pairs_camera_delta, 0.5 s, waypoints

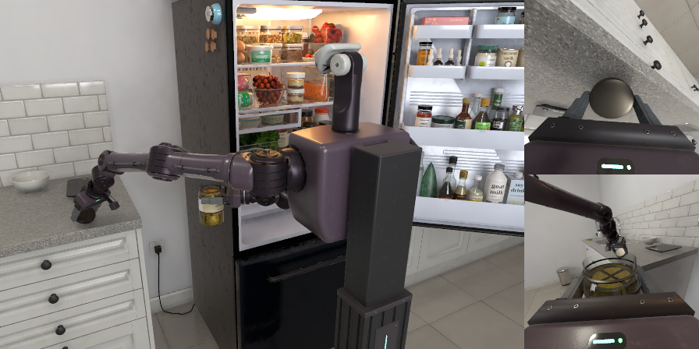R -196 73 1381, -100 2 -4, -4 -34 94, 83. L -645 141 1443, -54 64 55, -48 29 -82, 78. Camera 1572, 0 -94 -34

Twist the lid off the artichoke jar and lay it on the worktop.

R: position x=+0 y=-2 z=-1 rotation rx=+0.0 ry=+0.0 rz=+0.1 grip=-10 | L: position x=+0 y=+12 z=+3 rotation rx=+0.0 ry=+0.0 rz=-0.1 grip=-2
